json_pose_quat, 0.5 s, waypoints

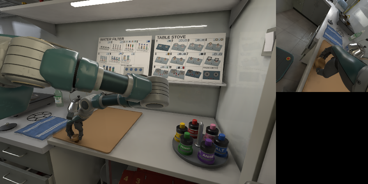R 310 -12 894, -1 0 -100, 10 100 0, 37, tips 15 20 124, 23 73 125, 6 72 125, -10 40 63, -21 39 57. Base. Camera -174 -502 1303, 92 29 -27, 31 -95 0
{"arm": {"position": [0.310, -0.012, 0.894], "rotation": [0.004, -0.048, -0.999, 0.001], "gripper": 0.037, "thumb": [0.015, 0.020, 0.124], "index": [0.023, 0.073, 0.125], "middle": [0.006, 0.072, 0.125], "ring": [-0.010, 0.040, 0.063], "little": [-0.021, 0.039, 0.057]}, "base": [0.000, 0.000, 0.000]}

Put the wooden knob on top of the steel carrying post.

{"arm": {"position": [0.326, -0.078, 0.941], "rotation": [0.004, -0.050, -0.999, 0.001], "gripper": 0.022, "thumb": [0.016, 0.037, 0.121], "index": [0.022, 0.063, 0.124], "middle": [0.006, 0.063, 0.123], "ring": [-0.010, 0.041, 0.058], "little": [-0.021, 0.040, 0.053]}, "base": [-0.001, -0.001, 0.000]}
